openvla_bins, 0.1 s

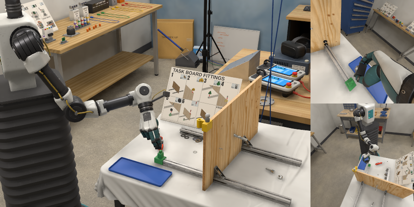R 12 164 1880, 30 87 40, -5 43 -90, 35, tips 16 22 124, 24 72 125, 6 72 125, -10 43 56, -22 42 51. Base. Camera 1853, -3 -90 -44

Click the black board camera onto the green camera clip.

129 127 131 129 139 134 55 128 128 128 128 128 128 128 128 128 128 128 128 128 128 128 128 128 128
